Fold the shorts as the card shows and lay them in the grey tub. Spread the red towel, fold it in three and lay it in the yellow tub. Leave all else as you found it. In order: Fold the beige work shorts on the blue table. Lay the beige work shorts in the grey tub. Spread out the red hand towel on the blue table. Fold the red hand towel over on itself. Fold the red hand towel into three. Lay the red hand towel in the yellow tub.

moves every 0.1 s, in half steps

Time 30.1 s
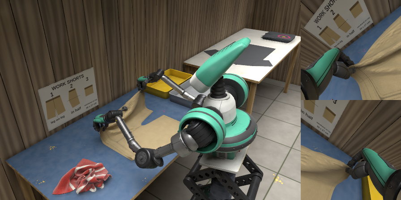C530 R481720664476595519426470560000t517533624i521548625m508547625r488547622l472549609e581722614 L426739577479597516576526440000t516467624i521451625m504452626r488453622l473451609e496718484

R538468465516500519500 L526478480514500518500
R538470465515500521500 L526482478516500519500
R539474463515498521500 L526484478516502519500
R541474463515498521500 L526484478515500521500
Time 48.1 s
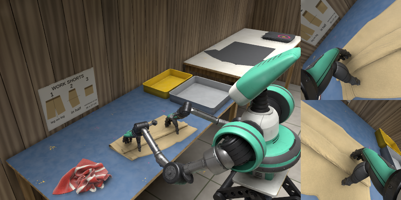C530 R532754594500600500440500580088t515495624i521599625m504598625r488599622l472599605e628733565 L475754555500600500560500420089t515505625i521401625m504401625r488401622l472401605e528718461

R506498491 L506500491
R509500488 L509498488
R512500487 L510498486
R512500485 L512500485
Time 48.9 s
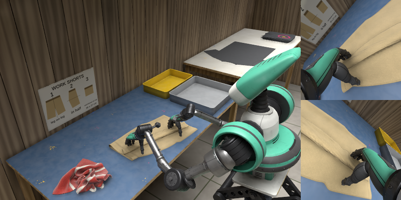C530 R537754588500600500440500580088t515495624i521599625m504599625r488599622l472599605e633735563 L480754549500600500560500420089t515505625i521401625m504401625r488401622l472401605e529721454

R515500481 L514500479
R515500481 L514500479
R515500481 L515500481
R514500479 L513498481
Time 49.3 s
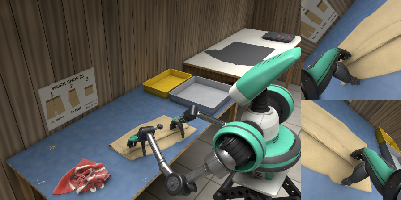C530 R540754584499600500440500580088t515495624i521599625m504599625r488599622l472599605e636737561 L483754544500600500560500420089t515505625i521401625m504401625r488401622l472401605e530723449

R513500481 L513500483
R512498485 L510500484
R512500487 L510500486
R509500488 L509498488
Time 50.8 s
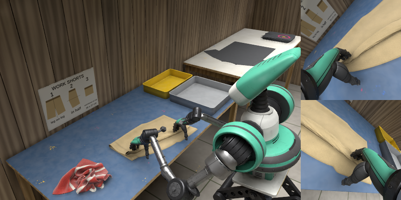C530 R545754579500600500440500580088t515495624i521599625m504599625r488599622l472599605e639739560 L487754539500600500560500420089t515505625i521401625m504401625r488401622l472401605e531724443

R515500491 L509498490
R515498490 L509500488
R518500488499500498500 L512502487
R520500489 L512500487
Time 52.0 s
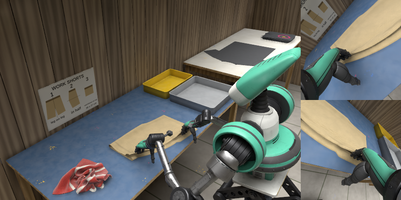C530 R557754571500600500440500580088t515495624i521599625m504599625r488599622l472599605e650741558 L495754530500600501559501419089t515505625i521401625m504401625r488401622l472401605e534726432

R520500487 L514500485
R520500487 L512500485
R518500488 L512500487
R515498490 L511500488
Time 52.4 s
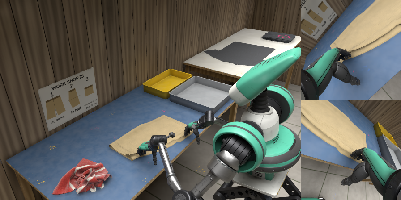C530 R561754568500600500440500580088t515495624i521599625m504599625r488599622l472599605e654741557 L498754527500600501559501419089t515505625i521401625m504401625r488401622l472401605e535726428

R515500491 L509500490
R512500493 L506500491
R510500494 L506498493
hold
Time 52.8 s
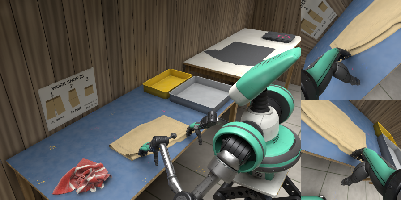C530 R564754567500600500441500580088t515495624i521599625m504599625r488599622l472599605e656741556 L499754525500600501559501419089t515505625i521401625m504401625r488401622l472401605e536726426

hold
R500498500
hold
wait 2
R501490498500498500500t500505500i500495500m500495500r500494500l500496502 L502490501t500496500i500506500m500505500r500505500l500504502
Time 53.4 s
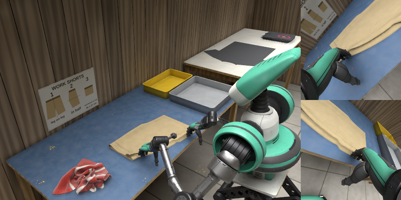C530 R564754567500600500440501580088t515495624i521599625m504599625r488599622l472599605e656741556 L500754525500600500559501419089t515505625i521401625m504401625r488401622l472401605e536726426

R499480496500496500500t500510500i500489500m500490500r500489500 L501478502500502500500t500490500i500511500m500511500r500510500l500509504
R499474496500492500500t500510501i500495501m500497500r500495500l500496502 L499474504500506500500t500496501i500502501m500501500r500506500l500505502
R500476494500486500500t500499500i500500499m500499500l500499501 L499474504500510500500t500482501i500508501m500504500r500505500l501504502
R498478493502484501500t500502500i500498500m500497500r500498500l500496502 L500478506501510498500t500500499i500503500m500503500l500502501
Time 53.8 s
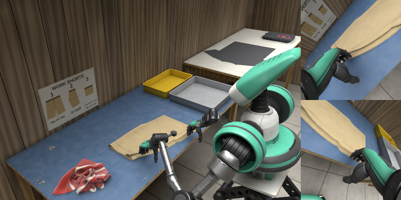C530 R564749565500600500436501576073t515504625i521592626m504593625r488592622l472594607e655741557 L500749526500600500556501417074t515496626i521408626m504406626r488409622l472409609e534724427

R496480491502482501500t500510500i500495500 L502480509501512498500t500503499i500500499r500503500l500501500
R496482491500480500500t501528498i499487501m500492500 L500482508500512500500t500506498i500500499m500503500
R496484491500480500500t500499500i500499500m500498500 L500484508500514500500t500493500i500503500m500503500
R497484489500478500500t500492499 L501484511500514500500t501474498i500513500m500506499
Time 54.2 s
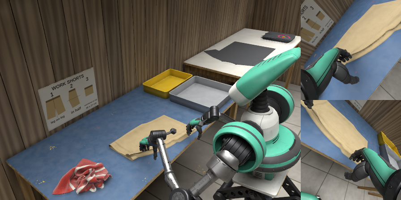C530 R563745564500600500425500566050t515520625i521583626m504586625r488589622l472591609e654740559 L500745527500600500548500412068t515495625i521412626m504412625r488411622l473413610e532723428

R495484486500476500500m500502500 L501484511500516500500t500499500i500500499m500500499
R495486486500476500500e502492517 L503484513500516500500i500496500m500498500
R496488484499474502500 L503486513500518500500i500493500
R494488482498474501500 L504488518500520500500
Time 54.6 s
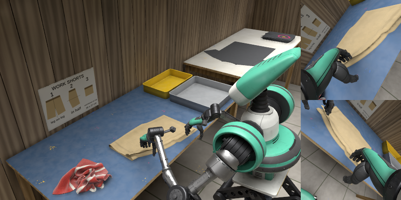C530 R562742561500600501414500551067t515506624i521588626m504588625r488589622l472591609e655738563 L500742530500600500536500407065t515492625i521412626m504412625r488411622l473413610e530721431

R492490481498474499500 L505492520500522500500t500502500
R491490479500472500500 L507492520500522500500
R493492478500472500500 L508492523500524500500
R494494476500472500500 L510492525500524500500
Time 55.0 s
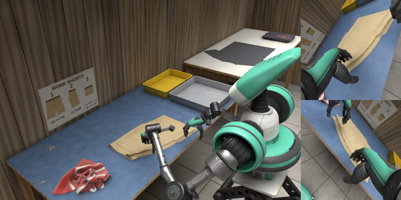C530 R560740556500600500406500533067t515506624i521588626m504588625r488589622l472591609e654737565 L501740535500600500520500402068t515494625i521412626m504412625r488411622l473413610e528720436

R492494477500470500500 L512492526500524500500
R490494477500470500500 L512494526500526500500
R490494475500470500500 L511494528500526500500
R491494473499470502500 L511494528500526500500
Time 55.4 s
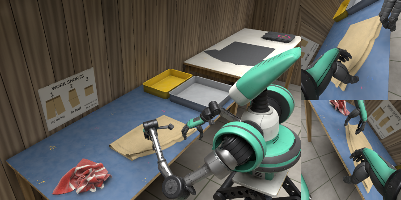C530 R558739551500600501401500511067t515506624i521588626m504588625r488589622l472591609e652736567 L504739541500600500501500400068t515494625i521412626m504412625r488411622l473413610e526719442

R490494475498470501500 L511494528500526500500
R492494475498472499500 L511494528500526500500
R490494475500472500500 L511494528502526501500
R490496475500470500500 L511494528502524501500
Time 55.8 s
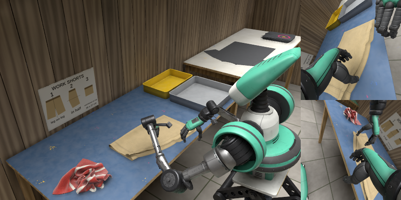C530 R556738545500600500401500489067t515506624i521588626m504588625r488589622l472591609e648735568 L506738547500600500481500402068t515494625i521412626m504412625r488411622l473413610e525717449

R492496475500470500500 L512496526500524500500
R492496475500472500500 L512496526500526500500
R492496477500474500500 L510496525500524500500
R492496477500474500500 L510496525500522500500
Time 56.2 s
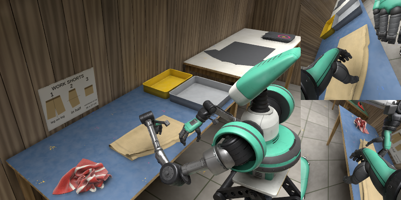C530 R554737540500600500405500470067t515506624i521588626m504588625r488589622l472591609e644734569 L508737552500600500465500406068t515494625i521412626m504412625r488411622l473413610e524714457

R492496477499474502500 L510496525500522500500
R492496477498476499500 L510496523500522500500
R493496480498476499500 L510496523500522500500
R492498481500478500500 L508496523500520500500
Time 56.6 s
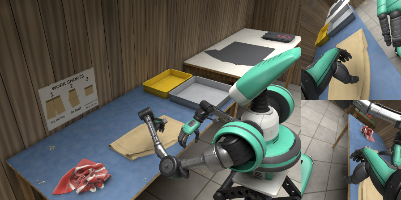C530 R552737535500600500413500450067t515506624i521588626m504588625r488589622l472591609e640733570 L511736558501600500448500415068t515494625i521412626m504412625r488411622l473413610e524711465

R494498482500480500500 L507496520500518500500
R494496482500480500500 L508498517500518500500
R494496484499482502500 L508498517502516501500
R495498486499484502500 L508498517500514500500
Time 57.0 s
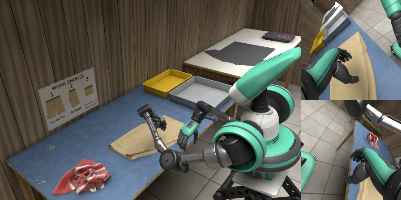C530 R551736531500600500422500438067t515506624i521588626m504588625r488589622l472591609e636732570 L512736562501600500437501422068t515494625i521412626m504412625r488411622l473413610e525708471

R495498486500484500500 L507496514500514500500
R497498487500486500500 L505498512500512500500
R496500491500490500500 L504498509500510500500
R497500495500494500500 L502498507
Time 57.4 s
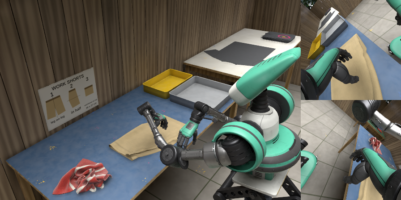C530 R550736529500600500428500430067t515506624i521588626m504588625r488589622l472591609e633732570 L513736565501600500430501428068t515494625i521412626m504412625r488411622l473413610e525706476

hold
hold
hold
B501500500
B506499500
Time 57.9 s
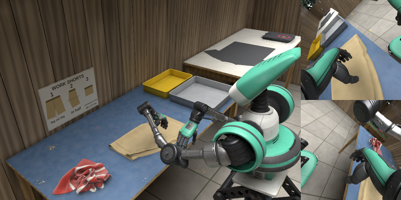C530 R550736529500600500429500430067t515506624i521588626m504588625r488589622l472591609e633731570 L513736565501600500430501429068t515494625i521412626m504412625r488411622l473413610e525705476

B512498500
B519497500
L497504503 B525496500
B530495501
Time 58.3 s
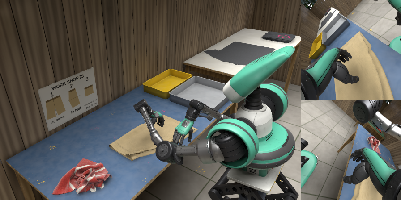C530 R544736535500600500429500430067t515506624i521588626m504588625r488589622l472591609e628731576 L507736572501600500430501429068t515494625i521412626m504412625r488411622l473413610e520705482

B533494501
B535493500
B537493500
B538494500
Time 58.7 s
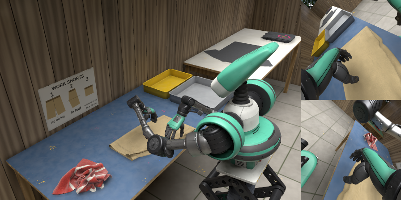C530 R533736547500600500429500430067t515506624i521588626m504588625r488589622l472591609e617731587 L497736584501600500430501429068t515494625i521412626m504412625r488411622l473413610e510705493

B537494500
B535494500
B532494501
B528495501
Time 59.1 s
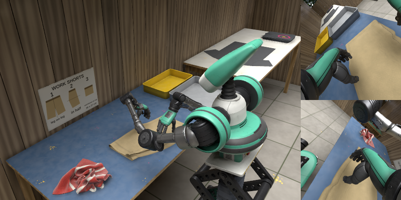C530 R523736559500600500429500429067t515506624i521588626m504588625r488589622l472591609e607731599 L486736595501600500430501429068t515494625i521412626m504412625r488411622l473413610e500705505

B523496500
B517497500
B511498500
R503498497500500500500 B505499500
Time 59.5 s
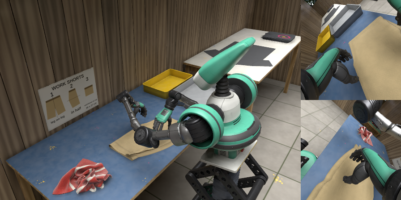C530 R518736564500600500429500429067t515506624i521588626m504588625r488589622l472591609e602731605 L482736600501600500430501429068t515494625i521412626m504412625r488411622l473413610e495705511

hold
hold
R500506500 L501506498
R497516503 L500516500
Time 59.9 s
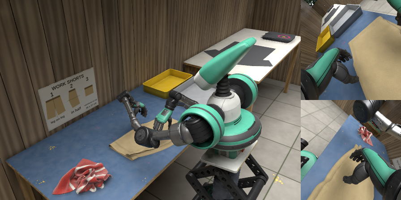C530 R519737563500600500429500429067t515506624i521588626m504588625r488589622l472591609e602732605 L482737600501600500430501429068t515494625i521412626m504412625r488411622l473413610e494706511

R497522505 L500524500
R497526503 L500526500
R497528503 L501528498
R497532503 L502530499
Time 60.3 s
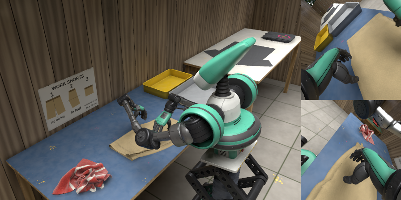C530 R518743564500600500429500429067t515506624i521588626m504588625r488589622l472591609e604732605 L482743600501600500430501429068t515494625i521412626m504412625r488411622l473413610e495708511

R495532503 L502534499499502502500
R495532505 L502534499
R495530505 L500530500
R497528503 L500526500
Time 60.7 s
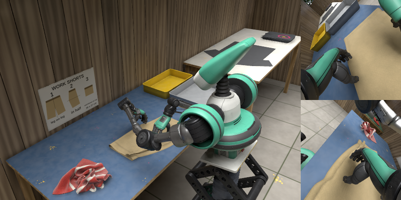C530 R517750565500600500429500429067t515506624i521588626m504588625r488589622l472591609e606734604 L482750600500600500429500429068t515494625i521412626m504412625r488411622l473413610e497710510

R497522503 L501522498
R497518503 L501518498
L500510500
R500502500
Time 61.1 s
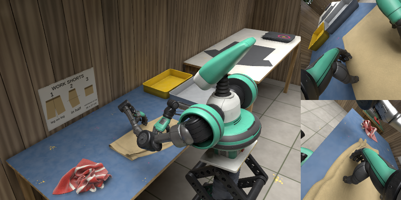C530 R516753566500600500429500429067t515506624i521588626m504588625r488589622l472591609e607734603 L483753599500600500429500429068t515494625i521412626m504412625r488411622l473413610e497711510

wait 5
L498498499
hold
hold
hold
R500502500 L502502501
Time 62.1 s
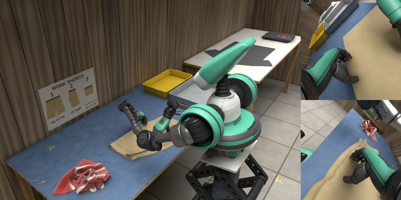C530 R516753566500600500429500429067t515506624i521588626m504588625r488589622l472591609e608734603 L482753600500600500429500429068t515494625i521412626m504412625r488411622l473413610e497711510

R500504500 L502504501
R502506499 L500506500
R502508499 L500508500
R500508500 L501508498
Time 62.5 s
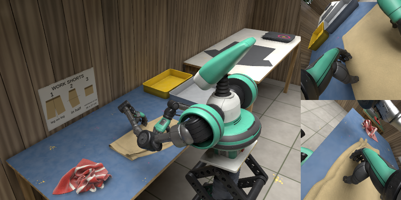C530 R516755566500600500429500429067t515506624i521588626m504588625r488589622l472591609e608734603 L482754600500600500429500429068t515494625i521412626m504412625r488411622l473413610e498711510

R500508500 L501506498
R500508500 L500506500
R500508500 L500508500
R500508500 L500508500
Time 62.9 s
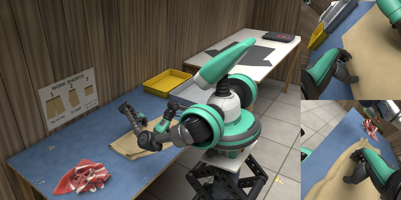C530 R516756566500600500429500429067t515505624i521588626m504588625r488589622l472591609e609734603 L482756599500600500429500429068t515494625i521412626m504412625r488411622l473413610e498712510

R500508500 L500506500
R500508500 L500506500500500500500r499500500
hold
L498506501
Lr498500500
